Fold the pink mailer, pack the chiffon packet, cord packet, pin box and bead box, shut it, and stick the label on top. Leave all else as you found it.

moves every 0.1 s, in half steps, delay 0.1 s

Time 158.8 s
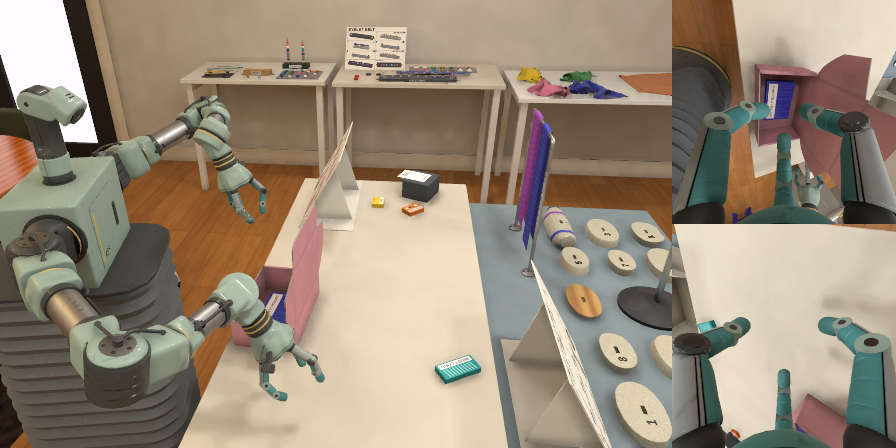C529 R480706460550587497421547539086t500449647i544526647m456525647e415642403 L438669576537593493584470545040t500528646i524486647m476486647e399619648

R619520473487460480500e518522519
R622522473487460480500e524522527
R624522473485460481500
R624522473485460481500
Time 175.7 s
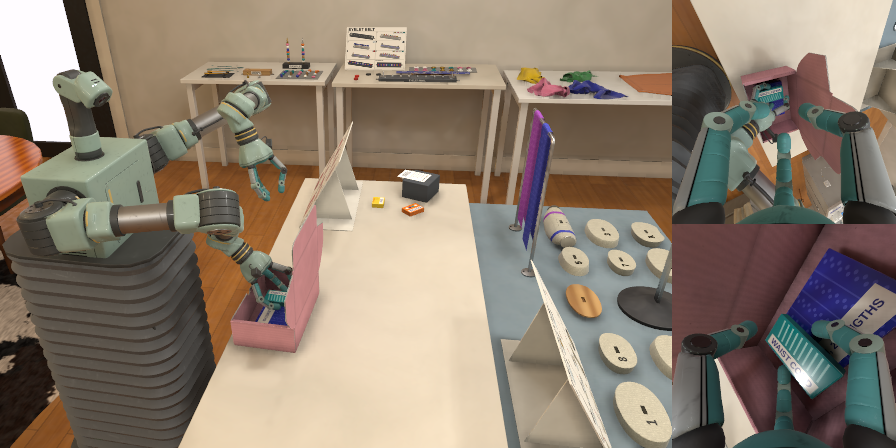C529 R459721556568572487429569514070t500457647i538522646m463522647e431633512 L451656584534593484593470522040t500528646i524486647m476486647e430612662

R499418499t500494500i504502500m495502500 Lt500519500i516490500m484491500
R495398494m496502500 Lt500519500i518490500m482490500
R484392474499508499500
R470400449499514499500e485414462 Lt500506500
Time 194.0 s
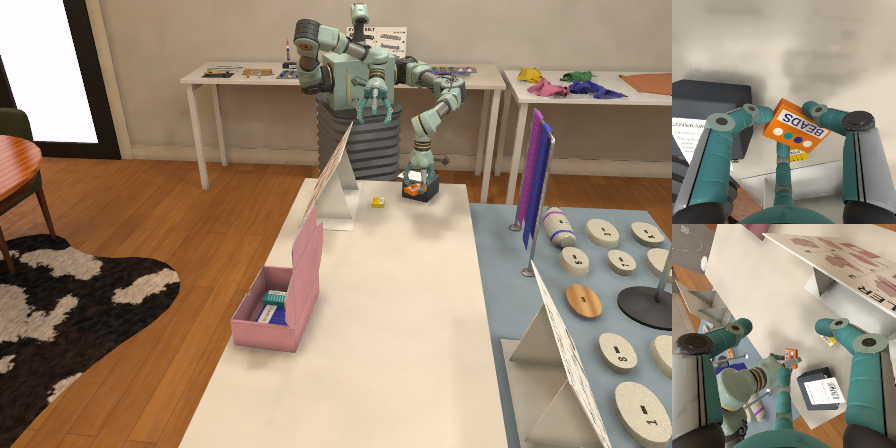C529 R529650720491572432500569573080t500452647i541524646m459524647e471580746 L572708706500600500509500400045t500532647i518488644m469481647e606638766

R506550503507462529500 L542382567
R503550503507464529500 L542382567
R503550503509462527500 L541382566i498500499m511514495
R504550502509464527500 L541382566
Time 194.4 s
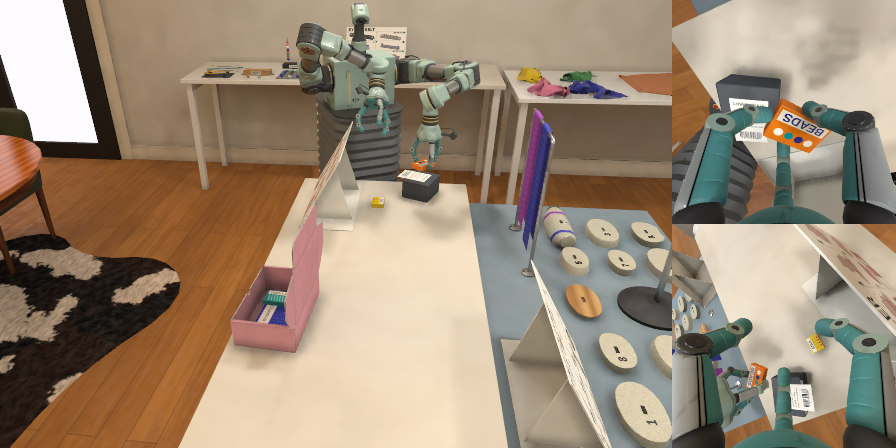C529 R530659721494574433473563572080t500452647i541524646m459524647e473583744 L580688718500600500509500400045t500532647i518488644m469481647e619624774

R504550502509462527500 L541382566
R503550503506464527500 L541382566
R503548503506462527500 L541382566
R503550503506464527500 L539382567
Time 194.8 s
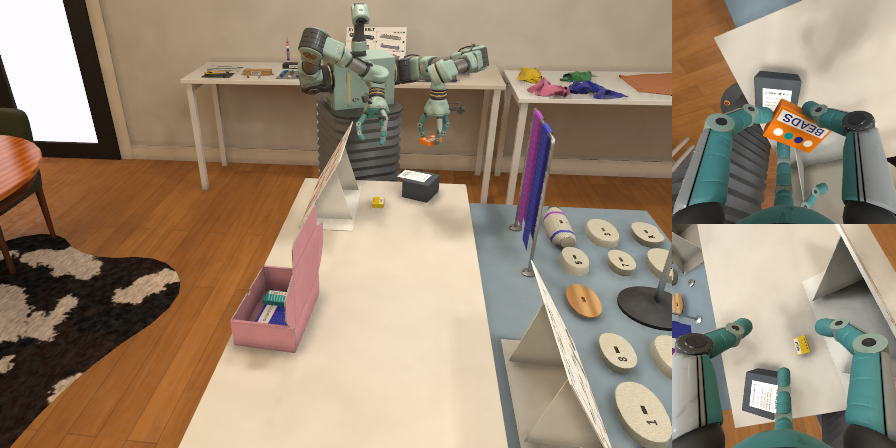C529 R531668721496576435448554566080t500452647i541524646m459524647e475586741 L587668728500600500509500400045t500532647i518488644m468481647e628611784

R503550500507462529500 L541382566
R503550500507464529500 L538390563
R503550500509464527500 L526422544
R503550503509464527500 L512458525
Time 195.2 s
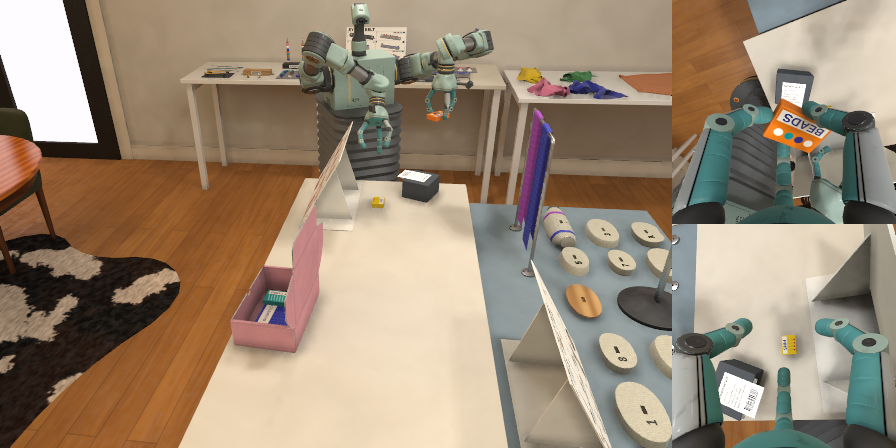C529 R531677721497578437426540554080t500452647i541524646m459524647e479590740 L594649739500600500509500400045t500532647i518488644m468481647e634600795

R501550501509462527500
R503550500507462529500 Li499500500
R503550500506464527500
R504548502506464527500 L497498503
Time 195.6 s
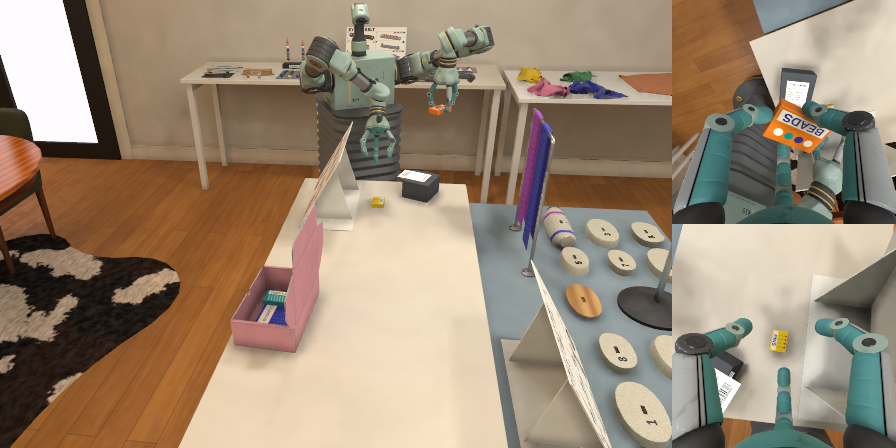C529 R532686721497580440410524537080t500452647i541524646m459524647e482594738 L595646741500600500509500400045t500532647i518488644m468481647e634597798

R503550503507464526500
R503550503509462527500e530522497
R503550503509462527500
R503550503507462529500
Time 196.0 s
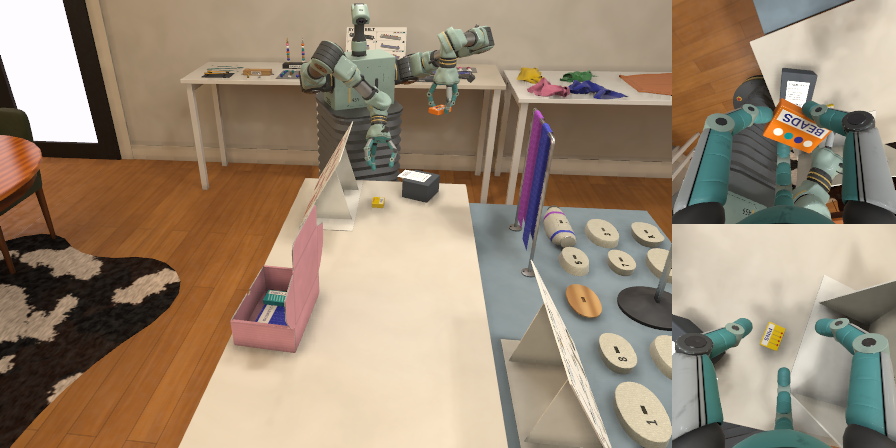C529 R533695721496582443402508517080t500452647i541524646m459524647e487597737 L595646741500600500509500400045t500532647i519487644m468481647e634597798

R501550501506464527500 Li500501500
R504550502506464527500
R503550500506464527500
R504550502507464529500e529538493
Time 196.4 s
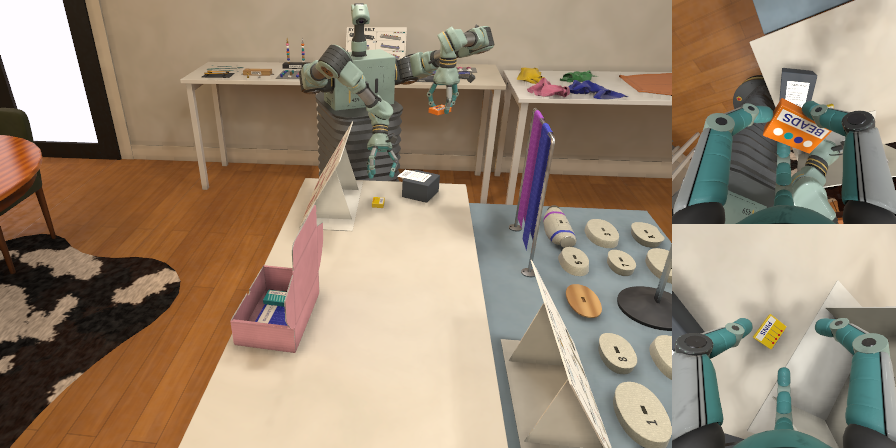C529 R534704721495583445401491496080t500452647i541524646m459524647e493601737 L595646741500600500509500400045t500532647i519488644m469481647e634597798

R501548501509464527500e515546487
R501546501507466526500
R500532500505476517500
R499516501502486509500
